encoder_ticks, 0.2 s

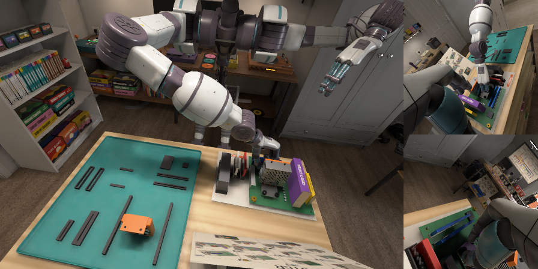R joints 121 12 -120 108 98 -17 -33, 511 241 82, 19 17 -97, -43 90 7, 8, tips 22 38 153, 23 78 155, 9 54 93. L joints 121 119 -71 139 118 -74 -17, 330 430 385, 0 0 -100, -77 64 0, 119, tips 21 12 152, 34 -127 155, 9 -129 155. Torso joints 479. Base. Camera 1056 16 694, -74 -7 -67, -15 99 7
3427,2180,678,3278,3167,1854,1668,8,22,38,153,23,78,155,9,54,93,3421,3398,1241,3628,3395,1209,1855,119,21,12,152,34,-127,155,9,-129,155,479,0,0,2048

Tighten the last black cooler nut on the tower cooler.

3374,2198,725,3257,3223,1792,1520,8,22,38,153,23,79,155,9,54,92,3421,3399,1240,3627,3396,1208,1853,119,22,12,153,34,-128,155,9,-129,155,479,0,0,2048
